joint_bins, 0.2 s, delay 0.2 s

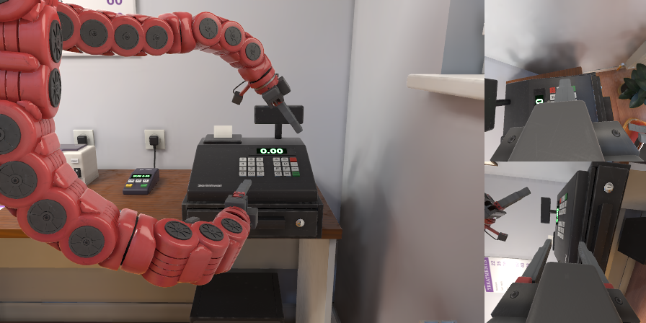R joints 46 -2 2 18 103 -24 -25, 538 -231 124, 93 38 0, 0 0 -100, 55. L joints -59 24 17 5 14 -19 -37, 730 -262 261, 51 -36 -78, -81 -51 -30, 0. Torso joints 815. Camera -149 -668 425, 81 53 -26, 55 -84 0

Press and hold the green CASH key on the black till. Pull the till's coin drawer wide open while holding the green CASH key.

129 128 128 128 127 128 128 175 129 128 127 128 127 128 128 1 113
